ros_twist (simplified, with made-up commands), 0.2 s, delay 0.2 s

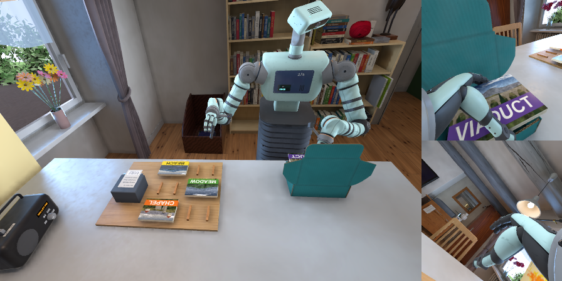R 540 -364 1036, 80 0 -60, 60 0 80, 66, tips 13 0 105, 18 78 105, 3 79 105. L 473 54 858, 5 -57 -82, -100 -9 0, 81, tips 12 19 99, 18 -96 100, 3 -95 101. Base. Camera 1229 -177 1494, -79 -21 -57, -21 98 -8

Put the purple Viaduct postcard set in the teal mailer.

right_twist: {linear: {x: 0.002, y: -0.002, z: -0.002}, angular: {x: 0.00, y: 0.00, z: 0.00}}
right_gripper: {position: 0.066}
right_thumb: {thumb_x: 0.000, thumb_y: 0.000, thumb_z: 0.000}
right_index: {index_x: 0.000, index_y: 0.000, index_z: 0.000}
right_middle: {middle_x: 0.000, middle_y: 0.000, middle_z: 0.000}
left_twist: {linear: {x: 0.002, y: 0.000, z: -0.001}, angular: {x: 0.00, y: 0.00, z: 0.00}}
left_gripper: {position: 0.081}
left_thumb: {thumb_x: 0.000, thumb_y: 0.000, thumb_z: 0.000}
left_index: {index_x: 0.000, index_y: 0.000, index_z: 0.000}
left_middle: {middle_x: 0.000, middle_y: 0.000, middle_z: 0.000}
cmd_vel: {linear: {x: -0.019, y: 0.058}, angular: {z: 0.04}}
